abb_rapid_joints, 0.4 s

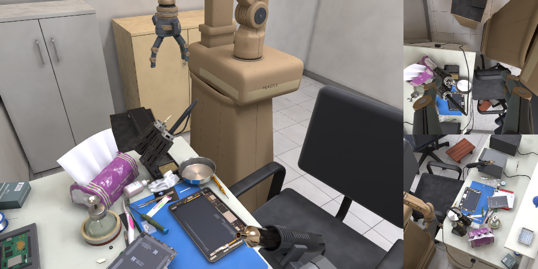R joints 84 24 92 -21 74 157, 90 -325 1040, 0 -1 -100, -14 99 -1, 100, tips 0 -58 123, 10 57 124, -10 56 124. Torso joints 497. Camera 892 -659 1337, -73 40 -55, 49 87 0
MoveAbsJ [84.3,24.3,92.0,-21.1,74.2,157.3], vmax, fine, tool0;
g_MoveTo 99.8;
Set_thumb [0.0,-57.7,122.8];
Set_index [9.7,56.5,123.8];
Set_middle [-9.7,56.5,123.8];
Set_torso [497.0];

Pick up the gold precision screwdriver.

MoveAbsJ [78.9,24.9,88.0,-23.1,73.6,124.6], vmax, fine, tool0;
g_MoveTo 71.4;
Set_thumb [0.0,-45.0,121.6];
Set_index [9.7,38.9,118.5];
Set_middle [-9.7,38.9,118.5];
